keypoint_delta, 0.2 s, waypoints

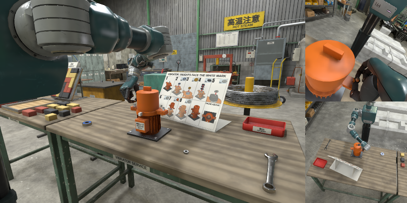R -98 198 816, 17 98 -11, -56 0 -83, 4, tips 18 33 106, 18 59 108, 7 45 62, -10 42 56, -22 42 51. Base. Camera 1190, -1 23 97, 100 4 0

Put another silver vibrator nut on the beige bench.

R500485501497501496502501503t500508496i502489494m500500500r500500500l500500500 B500500500
